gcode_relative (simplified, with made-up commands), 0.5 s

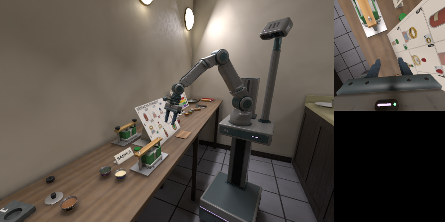R 516 -340 164, 27 -11 -96, -15 -99 7, 51. Base. Camera 1310 234 516, -77 -58 -27, -60 80 -1

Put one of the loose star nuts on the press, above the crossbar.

G91 G1 X-116.8 Y-21.1 Z0.1 A-2.4 B1.5 C-9.6 S51.2
